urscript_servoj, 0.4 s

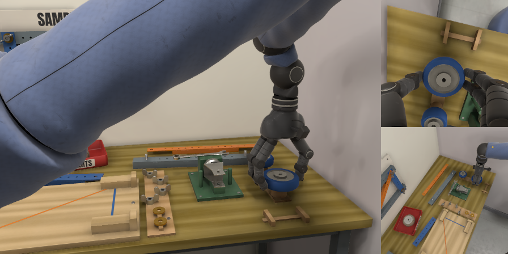R joints 24 126 -46 108 -63 26 2, 353 -851 55, 0 1 -100, 0 100 1, 87, tips 0 -58 177, 15 52 178, -15 51 178. Torso joints 467. Base. Camera -316 -415 434, 91 -28 -30, -30 -96 -2
servoj([0.4116, 2.2071, -0.8097, 1.8816, -1.0970, 0.4552, 0.0408])
rq_move(109)
set_thumb([0.000, -0.058, 0.177])
set_index([0.015, 0.052, 0.178])
set_middle([-0.015, 0.051, 0.178])
set_torso([0.467])
set_base([0.000, 0.000, 0.0000])

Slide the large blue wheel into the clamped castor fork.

servoj([0.4131, 2.2112, -0.8059, 1.8860, -1.0999, 0.4580, 0.0434])
rq_move(140)
set_thumb([0.000, -0.034, 0.174])
set_index([0.015, 0.033, 0.176])
set_middle([-0.015, 0.033, 0.176])
set_base([0.000, 0.000, 0.0002])
